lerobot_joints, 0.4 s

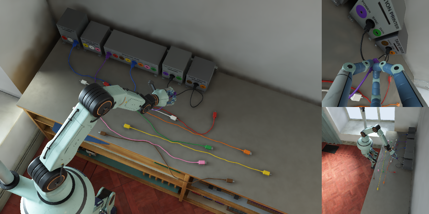R joints 25 43 102 0 -24 57, 611 -312 908, 71 -37 -60, -4 -87 48, 5, tips 0 -13 146, 1 1 139, -13 11 147. Torso joints 286. Base. Camera -202 -557 2512, 41 15 -90, 36 -93 0
{"j1.pos": 25.4, "j2.pos": 43.0, "j3.pos": 102.2, "j4.pos": -0.2, "j5.pos": -24.5, "j6.pos": 56.7, "grip.pos": 3, "thumb_x.pos": 0.0, "thumb_y.pos": -13.5, "thumb_z.pos": 146.1, "index_x.pos": 0.7, "index_y.pos": 0.5, "index_z.pos": 139.0, "middle_x.pos": -13.2, "middle_y.pos": 10.6, "middle_z.pos": 146.9, "t1.pos": 285.7, "forward.pos": 0.0, "left.pos": 0.0, "turn_left.pos": 0.0}

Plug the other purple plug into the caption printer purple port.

{"j1.pos": 22.0, "j2.pos": 44.7, "j3.pos": 99.9, "j4.pos": -18.3, "j5.pos": -27.3, "j6.pos": 61.2, "grip.pos": 4, "thumb_x.pos": -1.0, "thumb_y.pos": 8.0, "thumb_z.pos": 132.6, "index_x.pos": -7.1, "index_y.pos": -4.4, "index_z.pos": 134.3, "middle_x.pos": 13.3, "middle_y.pos": -8.9, "middle_z.pos": 125.3, "t1.pos": 285.7, "forward.pos": 0.0, "left.pos": 0.0, "turn_left.pos": 0.0}
